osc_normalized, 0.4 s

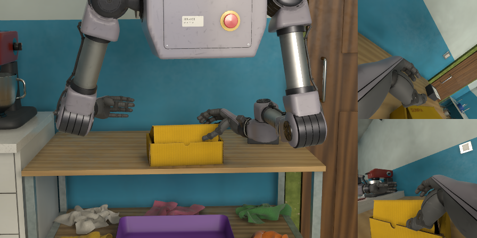R 422 -92 941, 33 84 -44, 82 -3 57, 69, tips 13 5 125, 24 89 125, 5 89 126, -15 89 122, -37 91 108. L 556 144 1010, -5 -100 -8, -100 5 0, 43, tips 15 -18 125, 23 -76 125, 5 -76 125, -13 -76 122, -34 -77 110. Base. Camera -1349 264 1309, 97 -15 -18, -15 -99 -1

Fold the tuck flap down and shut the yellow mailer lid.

[-0.029, 0.011, -0.062, -0.040, 0.403, -0.030, -0.46, 0.006, -0.007, 0.000, 0.000, 0.000, 0.000, 0.000, 0.000, 0.000, 0.000, 0.000, 0.000, 0.001, 0.000, 0.000, 0.000, 0.000, 0.000, 0.000, 0.000, 0.000, 0.09, 0.000, 0.000, 0.000, 0.000, 0.000, 0.000, 0.000, 0.000, 0.000, 0.000, 0.000, 0.000, 0.000, 0.000, 0.000, 0.000, 0.000, 0.000]
